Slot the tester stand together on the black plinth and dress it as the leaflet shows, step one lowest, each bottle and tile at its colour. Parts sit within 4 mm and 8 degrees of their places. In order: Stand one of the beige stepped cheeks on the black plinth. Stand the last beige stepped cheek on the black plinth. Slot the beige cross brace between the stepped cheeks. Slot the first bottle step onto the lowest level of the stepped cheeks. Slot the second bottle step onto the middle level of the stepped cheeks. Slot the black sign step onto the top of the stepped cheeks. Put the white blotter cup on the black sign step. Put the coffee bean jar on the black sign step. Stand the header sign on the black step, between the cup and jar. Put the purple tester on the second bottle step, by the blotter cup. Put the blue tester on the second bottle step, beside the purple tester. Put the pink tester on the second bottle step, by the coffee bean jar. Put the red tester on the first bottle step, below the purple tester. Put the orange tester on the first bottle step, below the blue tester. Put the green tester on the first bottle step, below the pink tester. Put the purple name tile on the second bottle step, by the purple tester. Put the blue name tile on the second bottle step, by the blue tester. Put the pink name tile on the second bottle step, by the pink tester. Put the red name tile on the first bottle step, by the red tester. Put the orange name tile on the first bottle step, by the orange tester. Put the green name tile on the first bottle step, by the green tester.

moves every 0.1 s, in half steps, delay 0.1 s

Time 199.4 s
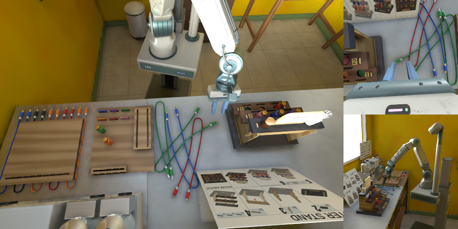C567 R546648316503594466400501493030e499539389

R384504478
R384504478e450494509
R384504478
R382504477501500502500
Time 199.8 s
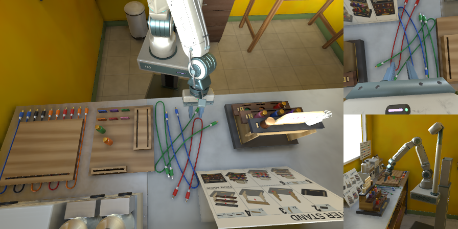C567 R522649312503594466400501493030e489537392

R384504478
R384504478
R384506478
R384506478
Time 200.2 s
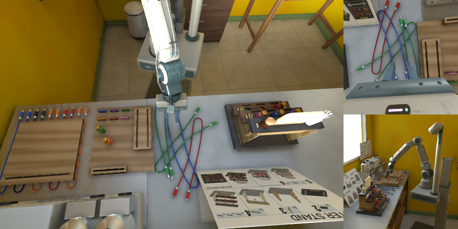C567 R498650307502594466400500493030e479538392

R384504476
R384504476
R384506478
R384506478e431522495
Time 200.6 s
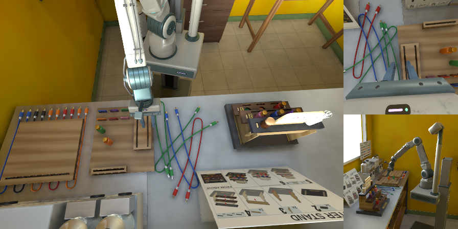C567 R474651302502594466400500493030e467541391

R384504476
R384504478
R384504476
R386506478
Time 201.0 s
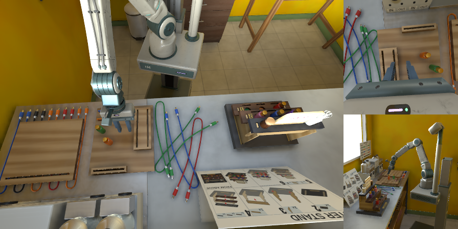C567 R450652297503594466400500493030e452547390

R394510478
R412514481
R444522484
R474528489
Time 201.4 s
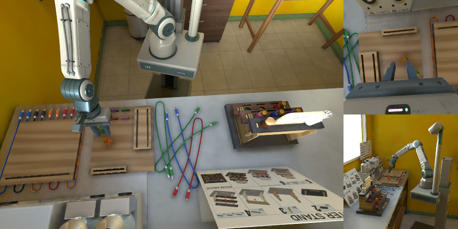C567 R431655293503594466400500493030e442554387

R493520494
R501508498
hold
hold
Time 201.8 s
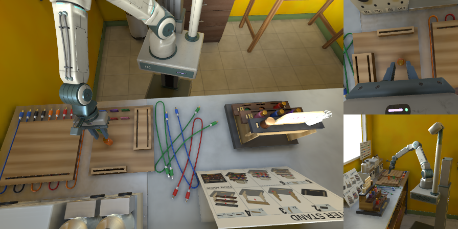C567 R430658293502594466400500493030e441555386

hold
R500510500
R500522500
R501534496
R502536494498500499500
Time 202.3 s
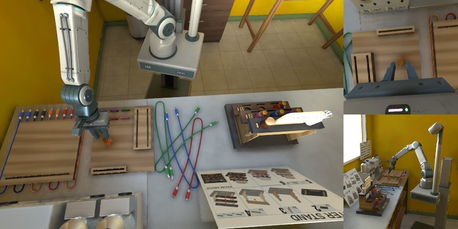C567 R430661292502594466400500493030e440557384

R502532494
R499524496
R501514498
hold
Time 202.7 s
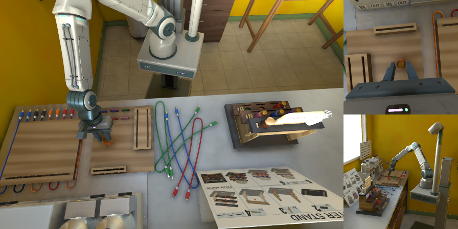C567 R431667291503594465400500493030e439559382

hold
R500500500500500500470
R500500500
hold
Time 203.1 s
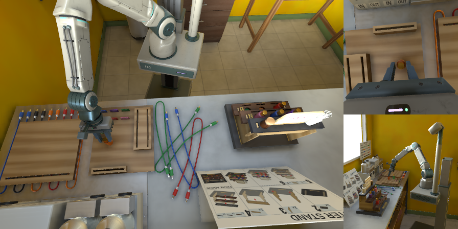C567 R431667291503594465400500493017e439559382

hold
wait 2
R502482501
R510466503
R538460511
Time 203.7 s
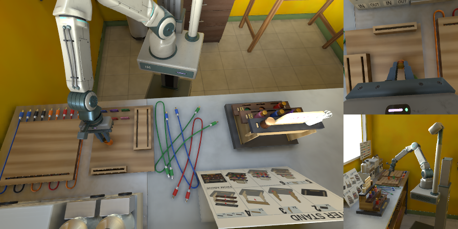C567 R431665291503594465400500493017e440558383

R571466520e538462519
R595472525
R602478529
R606482530
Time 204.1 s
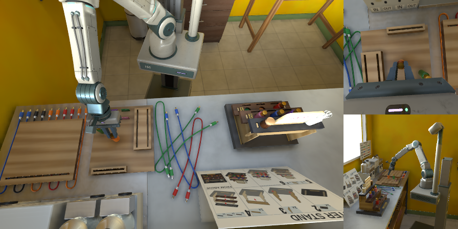C567 R446658296502594465400500493017e451549387

R608484530
R608484528
R608486528
R608490528
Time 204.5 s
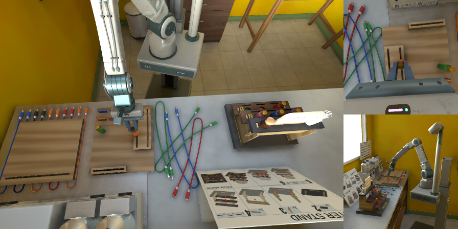C567 R468655302502594465400500493017e465542389

R610490529
R609492527
R609492527
R609492527
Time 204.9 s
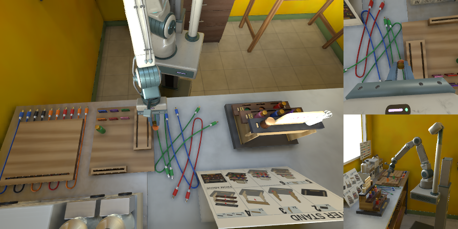C567 R491653307502594465400500493017e479538391

R609492527
R608492528
R609492527
R611492527501498498500
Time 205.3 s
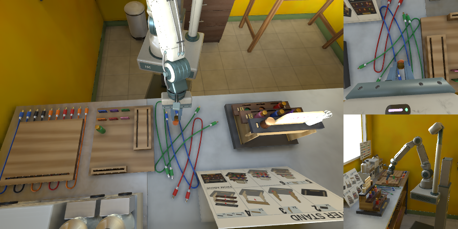C567 R514652313502594466400500493017e490537393

R609492527e534502497
R609492527e533504493
R608492528e536506489
R610492529
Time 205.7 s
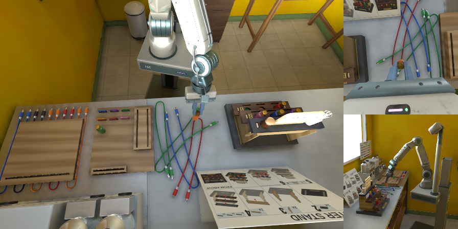C567 R537650319503594466400500493017e497537392

R608492528
R609492527
R609492527
R609492527
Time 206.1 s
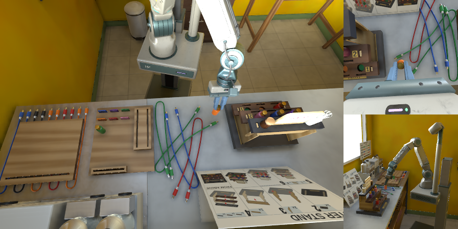C567 R560649324502594466400500493017e506540389

R609492527
R608492528
R609494527
R609492518
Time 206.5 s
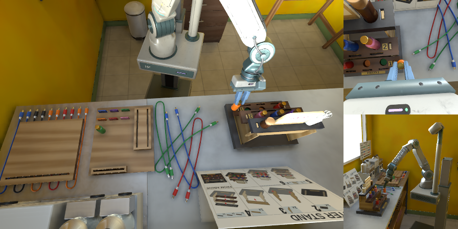C567 R582647330502594466400500493017e518544385

R609492510
R601492497
R586494489e554546472
R564502487
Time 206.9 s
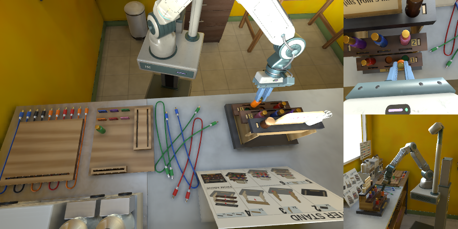C567 R604646331502594466400500493017e530553380

R544512490
R524518494
R509522496
R501516498
